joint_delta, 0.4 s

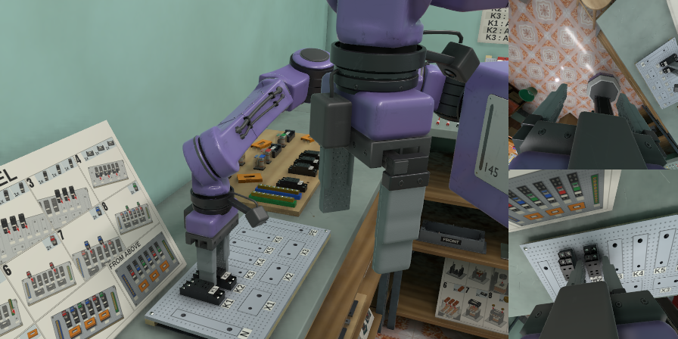R joints 97 27 72 75 -52 -93 114, 591 -138 42, 0 0 -100, -65 -76 0, 33. L joints 155 16 20 74 11 -105 46, 541 249 330, 0 0 -100, 0 -100 0, 94. Torso joints 723. Camera 743 604 549, -26 -88 -39, -96 29 1

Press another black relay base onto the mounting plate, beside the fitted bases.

R549556505567535457525500 L501499501500501498502500
